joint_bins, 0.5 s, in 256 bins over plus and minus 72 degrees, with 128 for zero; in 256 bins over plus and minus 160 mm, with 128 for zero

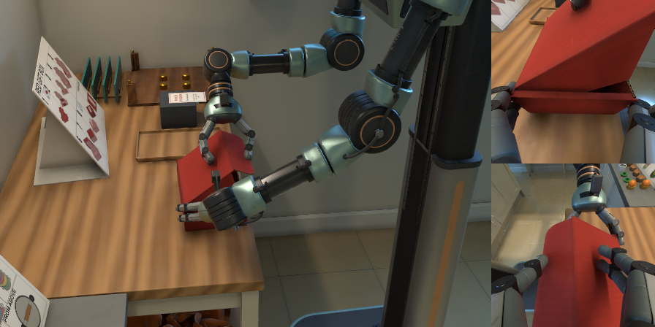R joints -1 -6 91 42 -91 -1, 411 -28 141, -1 74 -67, 100 2 0, 72, tips 0 -46 146, 12 44 146, -12 43 146. L joints 15 1 49 58 -76 -23, 455 55 44, 0 -82 -57, -100 1 -1, 126, tips 0 81 141, 12 -82 141, -12 -79 143. Torso joints 915. Base. Camera 571 1205 834, -14 -86 -50, -99 16 0

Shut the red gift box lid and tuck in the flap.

127 128 127 128 132 123 144 128 128 128 128 128 128 128 129 127 128 128 128 128 128 128 255 128 137 126 128 122 126 128 121 126 128 128 128 128
